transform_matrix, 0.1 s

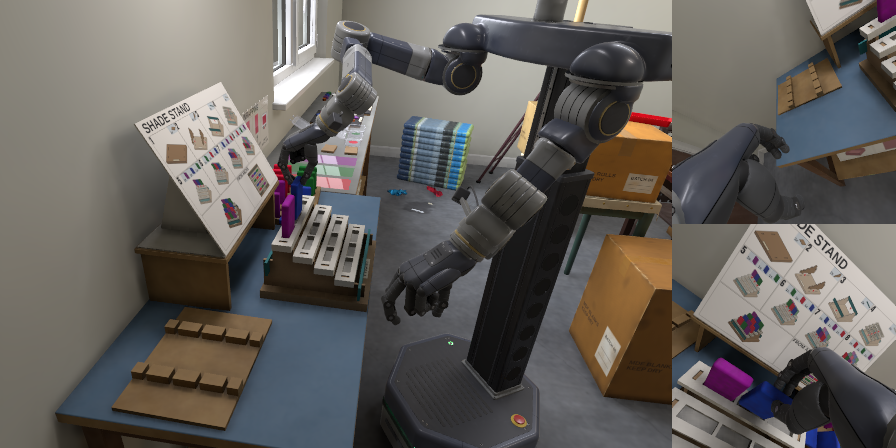R 565 -114 248, 5 -1 -100, 86 -51 5, 11, tips 15 34 124, 24 60 125, 6 60 124, -10 43 56, -22 42 51. L 503 329 182, 0 0 -100, -98 21 0, 58, tips 15 -10 124, 24 -84 126, 7 -83 126, -10 -40 66, -21 -39 60. Base. Camera 860 795 644, -35 -81 -47, -92 38 5
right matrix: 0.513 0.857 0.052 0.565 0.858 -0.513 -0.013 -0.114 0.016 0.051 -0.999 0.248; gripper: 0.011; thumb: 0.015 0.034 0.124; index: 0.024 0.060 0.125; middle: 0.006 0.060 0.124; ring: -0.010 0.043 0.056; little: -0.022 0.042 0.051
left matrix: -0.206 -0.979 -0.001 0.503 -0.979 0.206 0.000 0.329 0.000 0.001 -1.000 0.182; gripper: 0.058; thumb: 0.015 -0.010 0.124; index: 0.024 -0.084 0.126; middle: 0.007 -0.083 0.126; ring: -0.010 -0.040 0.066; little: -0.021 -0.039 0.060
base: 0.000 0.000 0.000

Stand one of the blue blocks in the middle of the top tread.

right matrix: 0.506 0.862 0.021 0.568 0.863 -0.505 -0.030 -0.117 -0.015 0.033 -0.999 0.243; gripper: 0.000; thumb: 0.018 0.058 0.113; index: 0.022 0.048 0.121; middle: 0.006 0.049 0.119
left thumb: 0.015 -0.011 0.124; middle: 0.007 -0.083 0.125; little: -0.021 -0.038 0.060
